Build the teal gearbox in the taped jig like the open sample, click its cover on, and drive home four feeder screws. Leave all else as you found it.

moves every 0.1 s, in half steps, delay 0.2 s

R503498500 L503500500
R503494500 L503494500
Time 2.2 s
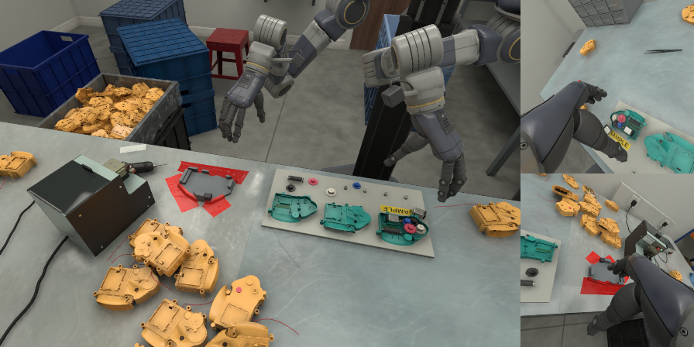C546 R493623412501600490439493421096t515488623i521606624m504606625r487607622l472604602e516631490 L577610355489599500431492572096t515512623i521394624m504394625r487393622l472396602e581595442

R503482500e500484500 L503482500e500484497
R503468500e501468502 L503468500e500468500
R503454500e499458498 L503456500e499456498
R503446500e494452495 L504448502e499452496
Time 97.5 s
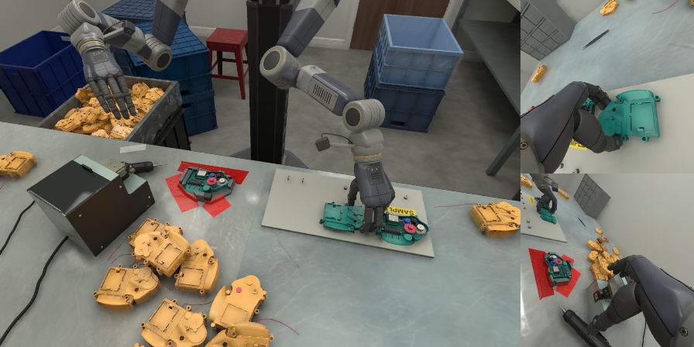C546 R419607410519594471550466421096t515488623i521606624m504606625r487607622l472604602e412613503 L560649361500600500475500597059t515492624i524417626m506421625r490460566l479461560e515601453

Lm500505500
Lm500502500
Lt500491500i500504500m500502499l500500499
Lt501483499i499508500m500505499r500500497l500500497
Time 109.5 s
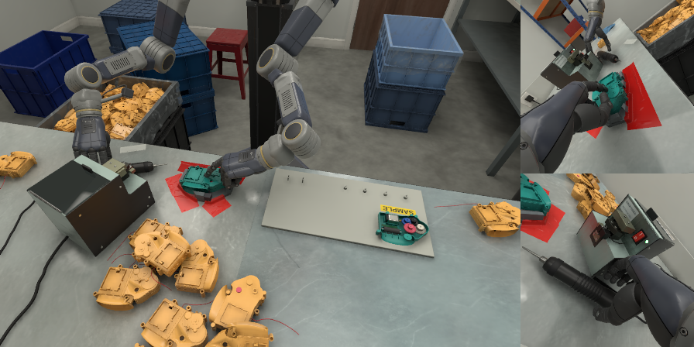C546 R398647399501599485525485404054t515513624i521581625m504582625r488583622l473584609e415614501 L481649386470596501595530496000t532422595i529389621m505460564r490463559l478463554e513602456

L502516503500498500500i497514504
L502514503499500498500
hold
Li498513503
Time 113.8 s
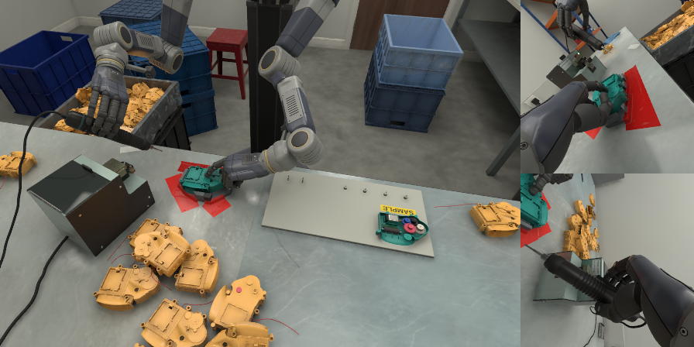C546 R411609394460570440565475428038t516521624i521575625m504573626r488572622l472571609e421617507 L481650386463593501593537497000t532422595i529390621m505460564r490463559l478463554e514602455

R524462496482486527500 Li499514504
R522462497480486527500
R522462497480486527500e494498509
R522464497481484528500
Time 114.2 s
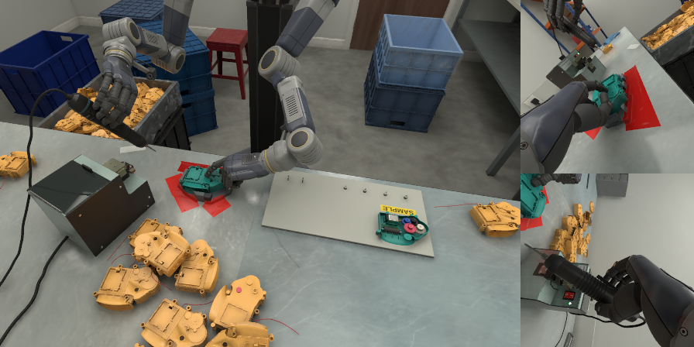C546 R415601392455551427577481439038t516521624i521575625m504573626r488572622l472571609e422618508 L481650386463593501593537496000t532422595i529390621m505460564r490463559l478463554e514602455

R521462495481484528500
R519464496481486525500 Li498515505
R519466496483488524500
R517472496485490520500 Li499514505
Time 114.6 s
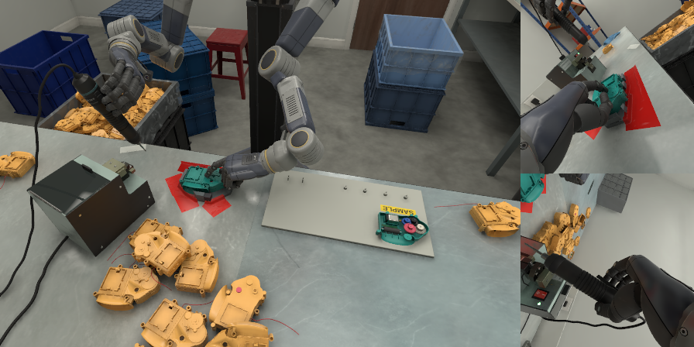C546 R420592391455529416586490451038t516521624i521575625m504573626r488572622l472571609e421618510 L481650386463593501593537497000t532422595i529390621m505460564r490463559l478463554e514602455

R515476497487490519500
R510482498489492515500
R509486499491494511500 Li499513504
R507494500494494509500
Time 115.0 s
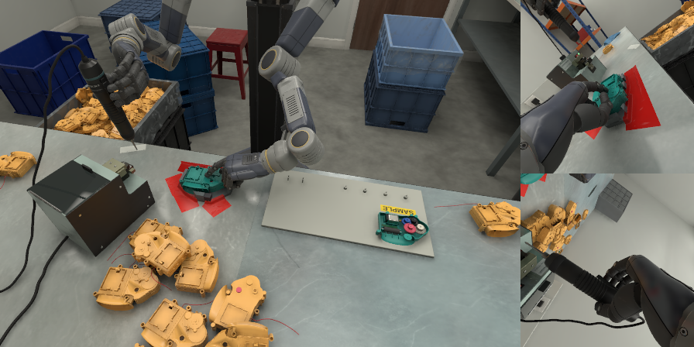C546 R423585390459513410591498458038t516521624i521575625m504573626r488572622l472571609e419617511 L481650386463593501593537497000t532422595i529390622m505460564r490463559l478463554e514602455

R504502499496496505500
hold
R503500500 Li498513503
hold
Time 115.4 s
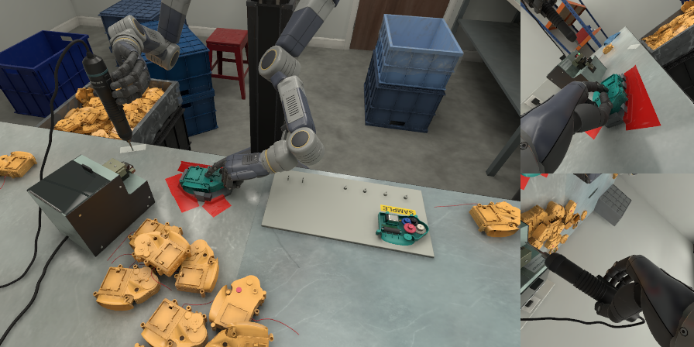C546 R424585389461507408592502461038t516521624i521575625m504573626r488572622l472571609e417616511 L481650386463593501593537497000t532422595i529390622m505460564r490463559l478463554e515602455

Li499512503
Li499513503
Rt499510498l500505500
Li499513504
hold
